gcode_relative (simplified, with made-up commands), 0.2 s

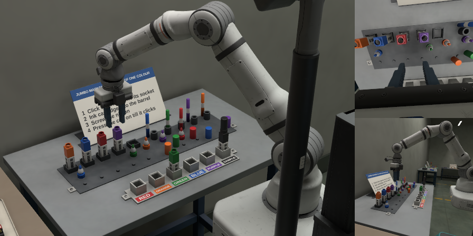R 588 278 155, 0 0 -100, 7 -100 0, 37. Base. Camera -820 907 1036, 74 -45 -49, -52 -85 -1

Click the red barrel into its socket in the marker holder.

G91 G1 X27.3 Y17.7 Z-12.9
